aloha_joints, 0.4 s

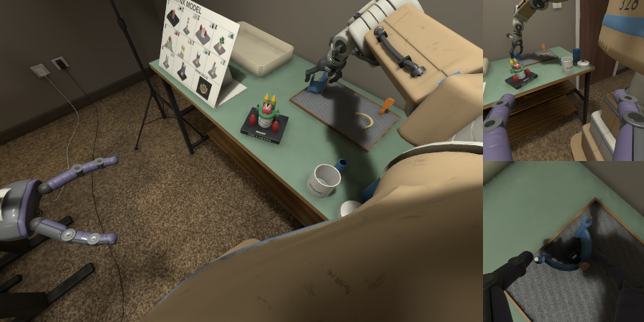R joints 90 31 132 36 40 12 -47, 511 -680 69, 38 -27 -88, -60 -80 -1, 80, tips 0 -48 146, 0 48 147. L joints 43 40 -30 106 -76 32 130, 315 89 241, -24 -93 -28, -96 26 -4, 126, tips 0 75 146, 0 -74 147. Torso joints 510. Base. Camera 80 -38 565, 45 -28 -84, -53 -85 0
[0.758, 0.698, -0.523, 1.843, -1.326, 0.557, 2.269, 1.00, 0.000, 0.075, 0.146, 0.000, -0.074, 0.147, 1.573, 0.537, 2.299, 0.632, 0.703, 0.210, -0.818, 0.63, 0.000, -0.048, 0.146, 0.000, 0.048, 0.147, 0.510, 0.000, 0.000, 0.000]

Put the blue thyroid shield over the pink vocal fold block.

[0.758, 0.699, -0.523, 1.843, -1.326, 0.557, 2.269, 1.00, 0.000, 0.075, 0.146, 0.000, -0.074, 0.147, 1.465, 0.585, 2.383, 0.485, 0.666, 0.247, -0.791, 0.64, 0.000, -0.048, 0.145, 0.000, 0.048, 0.146, 0.510, 0.000, 0.000, 0.000]
